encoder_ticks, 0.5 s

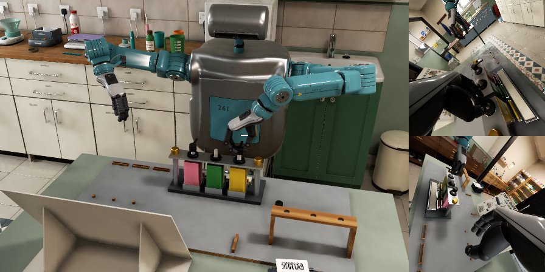R joints 145 77 -113 108 115 -71 -13, 462 -328 253, -1 1 -100, 72 70 0, 32, tips 15 23 124, 24 70 125, 6 70 125. L joints 122 39 -101 102 118 -55 -19, 486 77 191, -2 2 -100, -23 97 3, 15, tips 15 -32 124, 25 -62 125, 6 -62 125. Torso joints 243. Base. Camera 1622 247 834, -86 -21 -46, -24 97 0
3699,2922,768,3277,3351,1241,1904,32,15,23,124,24,70,125,6,70,125,3433,2493,895,3212,3388,1423,1835,15,15,-32,124,25,-62,125,6,-62,125,243,0,0,2048

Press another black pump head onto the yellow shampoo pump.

3696,2919,767,3274,3351,1243,1903,32,15,23,124,24,70,125,6,70,125,3422,2494,871,3219,3378,1451,1828,0,19,-57,114,22,-49,120,6,-50,120,243,0,0,2048
